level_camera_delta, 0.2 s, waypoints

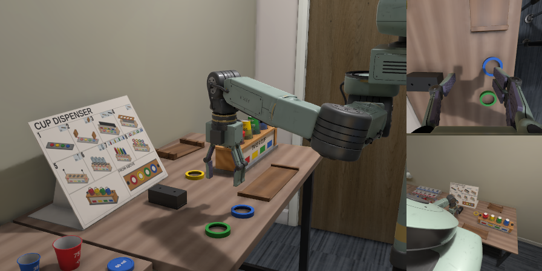R 52 411 1095, 0 100 1, 85 0 -52, 77. Base. Camera 507, 0 26 96, 100 1 0

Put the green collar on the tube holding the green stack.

R490521440499500500500 B500500500
